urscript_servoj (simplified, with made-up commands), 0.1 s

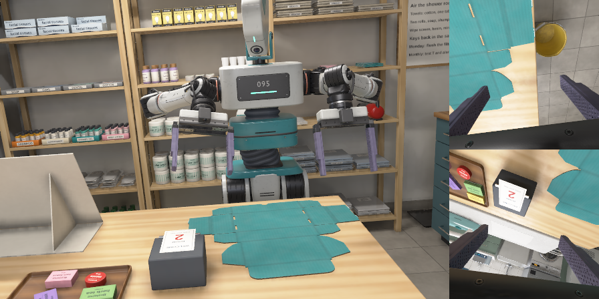R joints 86 33 -75 76 48 -67 35, 747 -227 220, 75 -4 -66, -10 98 -18, 128. L joints 87 20 -71 61 66 -89 40, 674 162 163, 34 1 -94, -4 100 0, 128. Torso joints 405. Base. Camera 1736 -170 497, -97 0 -23, 2 100 -7
right: servoj([1.4945, 0.5834, -1.3076, 1.3276, 0.8401, -1.1663, 0.6043])
right: rq_move(0)
left: servoj([1.5132, 0.3483, -1.2447, 1.0678, 1.1446, -1.5468, 0.7000])
left: rq_move(0)
set_torso([0.405])
set_base([0.000, 0.000, 0.0000])

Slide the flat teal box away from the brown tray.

right: servoj([1.5009, 0.5402, -1.2698, 1.2043, 0.9617, -1.2953, 0.5361])
left: servoj([1.5153, 0.3485, -1.2438, 1.0683, 1.1460, -1.5491, 0.6997])
set_torso([0.404])
